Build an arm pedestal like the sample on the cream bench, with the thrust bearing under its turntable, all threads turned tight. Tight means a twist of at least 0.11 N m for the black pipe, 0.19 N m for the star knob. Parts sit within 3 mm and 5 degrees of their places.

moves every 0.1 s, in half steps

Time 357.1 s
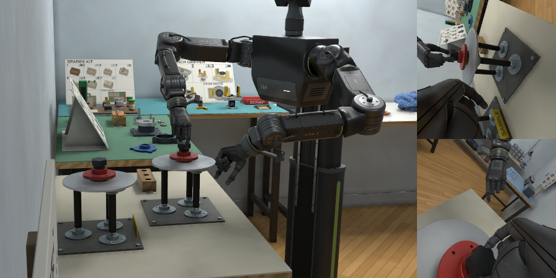C512 R482604712500600500528500404022t507515604i514562605m505538552r492535547l482534543e464534804 L512615655449582474545500411036t512494604i513428605m505463562r492466556l482467550e613568667

Re501496493
hold
hold
Rt517531489
Rt510517497i500485497
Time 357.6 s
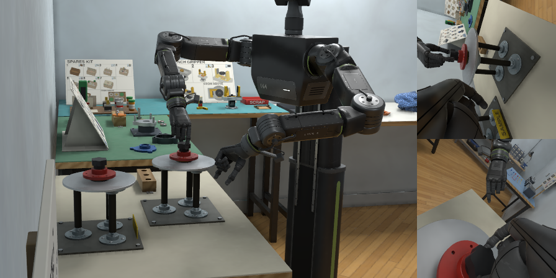C512 R482604712500600500528500404023t510515604i514562605m505538552r492536547l482535543e464533804 L512615655449582474545500411036t512494604i513428605m505463562r492466556l482467550e613568667

R500496504t499500500i501500500
R500486504t499499500i500501500
R499466503t500499500i500501500
R496452506500502504500t500498500i499501500
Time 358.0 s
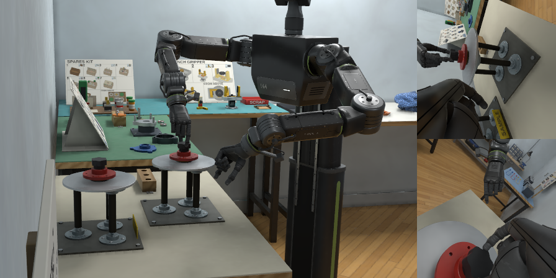C512 R482601712500600500527499404026t509513604i514565606m505538552r492536547l482535543e464532804 L512615655449582474545500411036t512494604i513428605m505463562r492466556l482467550e613568667

R491450515498500510500t500497500i500502500
R476452532494500518500t502492500i500508500m500499504r500500502l500499502
R460456554493500525500t503489500i500513500m500498506r500499503e497460555
R441462572491500530500t503490500i499511500m500498506r500498504l501498504e497460577
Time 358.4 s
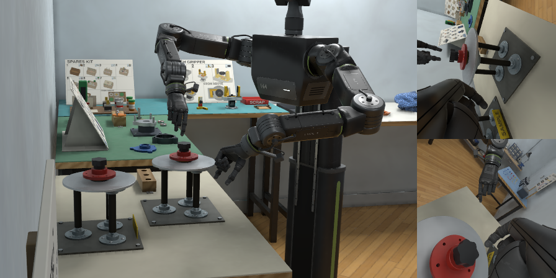C512 R477593718489599496527500404039t511504604i514576606m505536557r492535549l481534545e464526810 L512615655449582474545500411036t512494604i513428605m505463562r492466556l482467550e613568667

R430470586490498534500i499505500m500500505r500499505l500500503
R425476590490498534500t501498500m500501504r500500503l500500503
R425482590490498534500r500501503l500500502
R429488584490498534500r500500502
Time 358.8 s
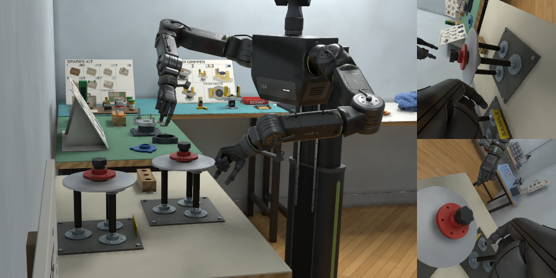C512 R463589733469595490528499404045t512500604i513578606m505537562r492535554l482534548e464523827 L512615655449582474545500411036t512494604i513428605m505463562r492466556l482467550e613568667

R436492576492498532500
R445496566494500526500l500500501e512508571
R454498556494500522500
R468498542496500517500
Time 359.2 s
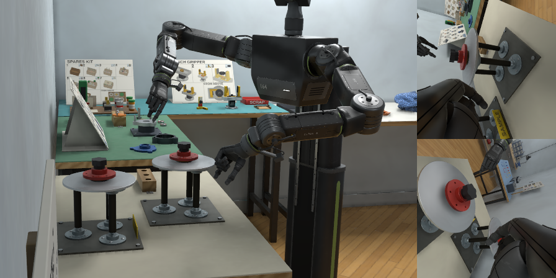C512 R453588744455588485529499404045t512500604i513578606m505537562r492534555l482533549e466525841 L512615655449582474545500411036t512494604i513428605m505463562r492466556l482467550e613568667

R482498525l501499501
hold
hold
hold
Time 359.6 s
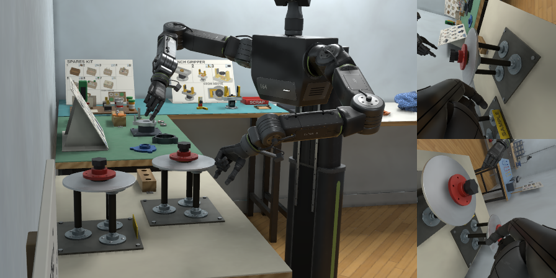C512 R452587746452587485529500404045t512500604i513578606m505537562r492534555l482533550e467525845 L512615655449582474545500411036t512494604i513428605m505463562r492466556l482467550e613568667

hold
hold
hold
hold
